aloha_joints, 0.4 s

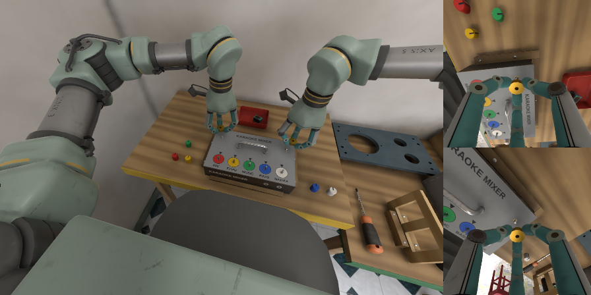R joints 113 28 -112 105 -100 90 -61, 473 -115 107, 0 0 -100, 28 -96 0, 20, tips 0 -17 146, 16 9 146, -16 9 146. L joints 96 31 -88 105 -122 115 60, 475 122 106, 0 1 -100, 92 40 0, 20, tips 0 17 146, 16 -10 146, -16 -9 146. Torso joints 265. Base. Camera 100 19 493, 59 16 -79, 25 -97 0
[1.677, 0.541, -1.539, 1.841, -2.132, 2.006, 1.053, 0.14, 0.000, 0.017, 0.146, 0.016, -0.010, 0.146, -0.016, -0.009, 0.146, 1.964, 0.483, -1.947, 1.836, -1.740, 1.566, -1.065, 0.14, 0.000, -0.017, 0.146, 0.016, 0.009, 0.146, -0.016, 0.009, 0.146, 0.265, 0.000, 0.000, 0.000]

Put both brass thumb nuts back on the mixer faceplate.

[1.670, 0.534, -1.530, 1.847, -2.132, 2.001, 1.068, 0.04, 0.000, 0.009, 0.142, 0.005, -0.003, 0.140, -0.005, -0.003, 0.141, 1.961, 0.472, -1.942, 1.831, -1.739, 1.563, -1.057, 0.04, 0.000, -0.005, 0.140, 0.000, -0.001, 0.137, 0.001, 0.000, 0.137, 0.265, 0.000, 0.000, 0.000]
